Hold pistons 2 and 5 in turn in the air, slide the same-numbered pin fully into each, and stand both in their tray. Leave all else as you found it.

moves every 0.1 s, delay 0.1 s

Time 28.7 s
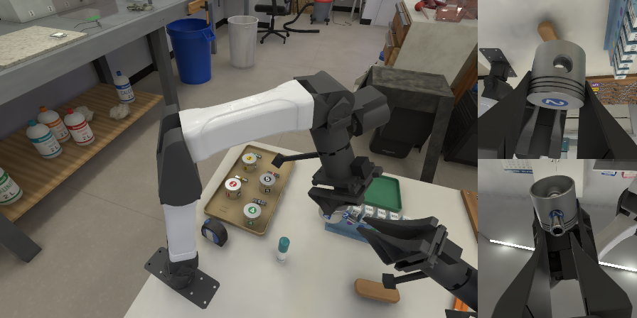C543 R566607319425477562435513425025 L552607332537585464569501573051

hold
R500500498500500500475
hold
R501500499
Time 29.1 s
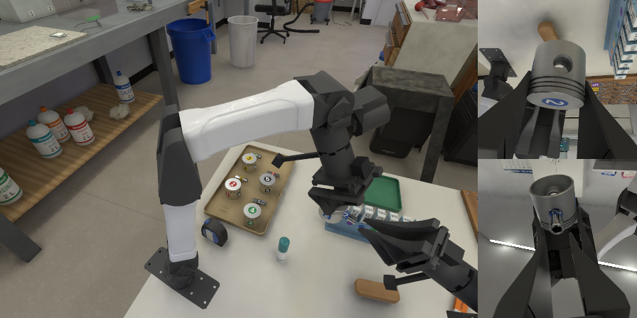C543 R566607319425477562435513425001 L552607332537585464569501573051

hold
R498500502
R493500506
R491499509
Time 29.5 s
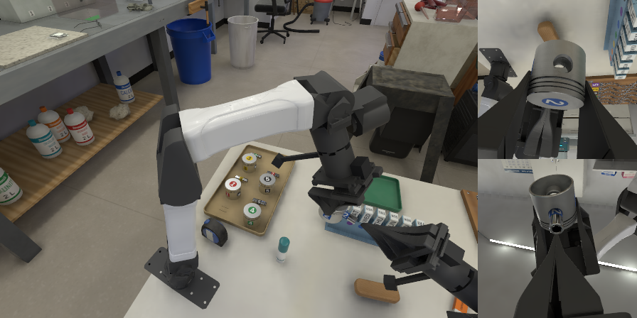C543 R564607320425477562435513425000 L552607332537585464569501573051

R490499510
R492499508
R494500507
R495499504
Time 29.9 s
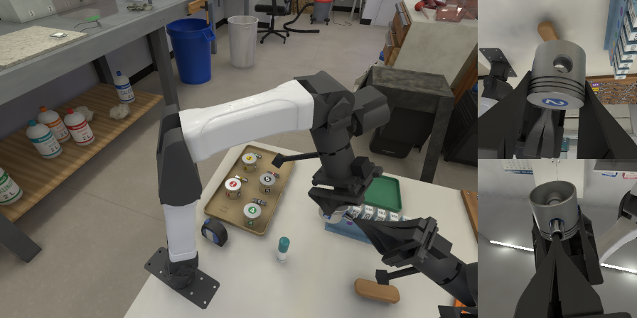C543 R562607323425477562435513425000 L552607332537585464569501573051

R498500503
R499500502
hold
hold
R496500504499501500500
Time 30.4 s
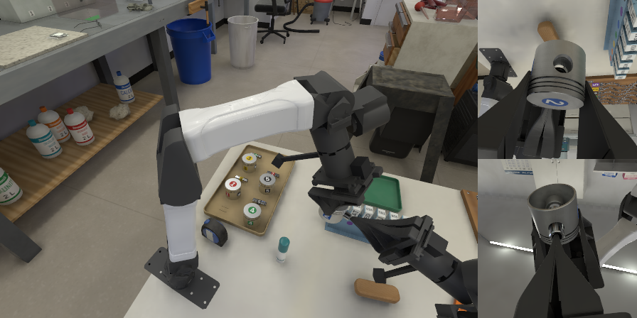C543 R561607323425477562435512425000 L552607332537585464569501573051

R493500507
R492500508
R493500508
hold
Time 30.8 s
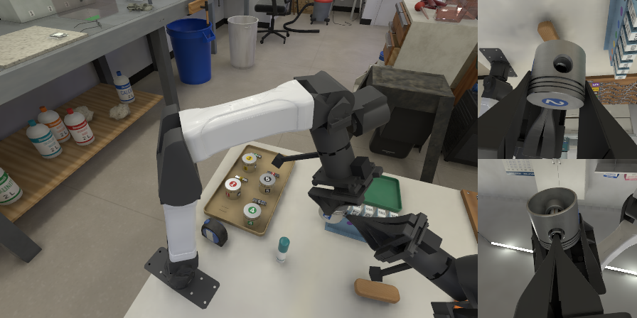C543 R559607325425477562434512426000 L552607332537585464569501573051

hold
hold
R508500495
R515500488500501499500 L508495498499501495500
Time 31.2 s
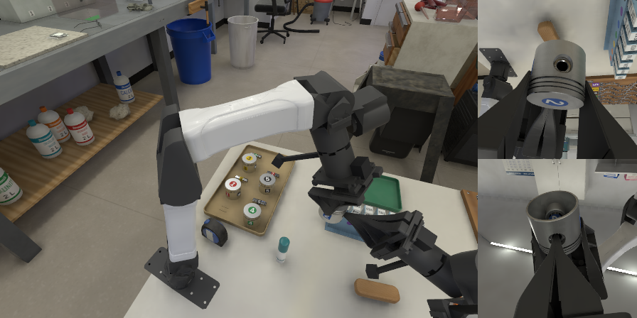C543 R559607325425477563434512426000 L552607332537585464569501573051

R517500484 L512498508499499495500
R515501485 L516502521498496496500
R511502489 L518509539498492497500
R508502492 L520514554499489498500
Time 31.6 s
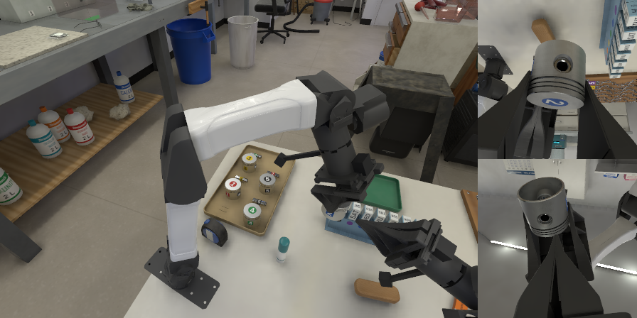C543 R565607320426478563434513426000 L556609338540584464565502576051

L517519563500487498500
L514522566500487499500
L508523567499488499500
L503522567499488498500
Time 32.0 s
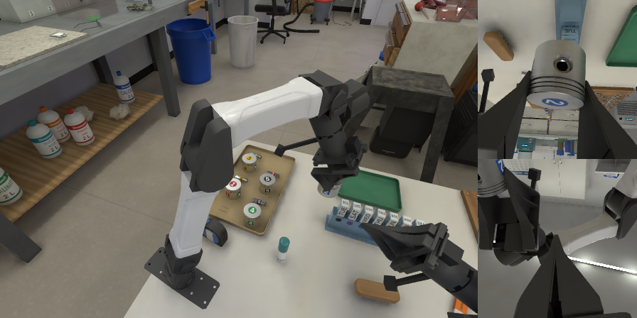C543 R566607319426478563434512426000 L560619361544585470551504586051

L497523566499488498500
L492524563500488498500
L489526562500488498500
L485528562500488498500
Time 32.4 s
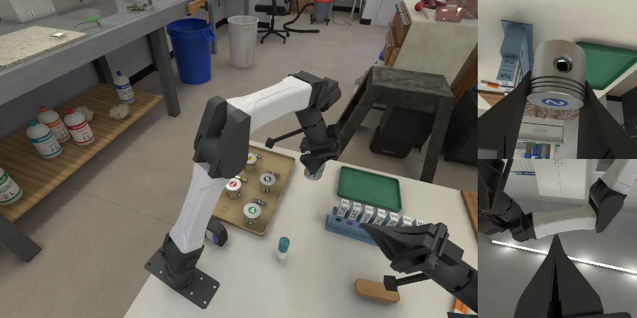C543 R566607319426478563434512426000 L557629384547585476536506593051

L480528561500489498500
L477528557500489499500
L476526551500490498500
L478523545500491498500
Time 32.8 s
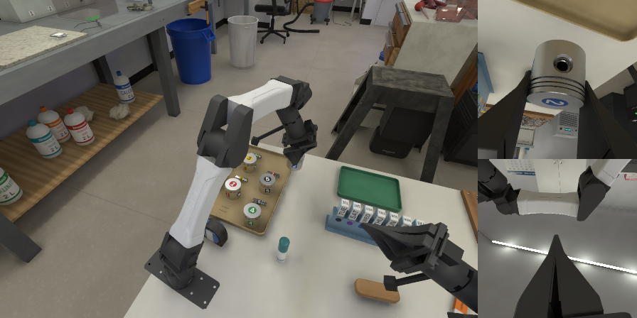C543 R566607319426478563434512426000 L547643407549585482520508598051

L483518534500494498500
L489513525501496498500
L493510518501497497500
L496510514501498497500
